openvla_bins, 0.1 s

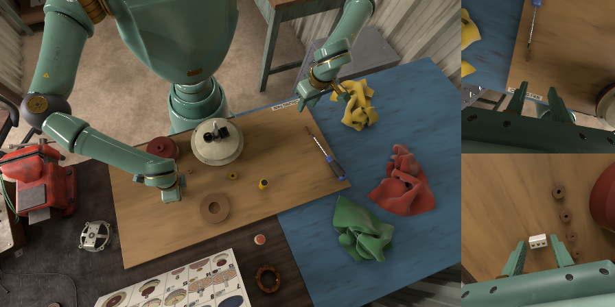R -180 125 774, 0 38 92, -18 -91 37, 44. L 251 -159 754, 0 38 93, -91 38 -16, 37. Base. Camera 801, 0 -38 -93

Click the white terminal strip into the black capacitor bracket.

128 128 128 128 128 128 9 128 128 128 128 128 128 86 128 128 128
